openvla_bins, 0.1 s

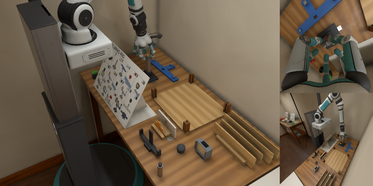R 39 -227 1615, 20 68 70, -83 50 -25, 50, tips 0 -33 147, 31 -10 147, 19 27 146, -20 26 146, -32 -10 147. Base. Camera 1024, -4 -77 -64

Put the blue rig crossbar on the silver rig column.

128 128 128 128 128 128 81 128 128 128 128 128 128 128 128 128 128 128 128 128 128 128 128 128 128
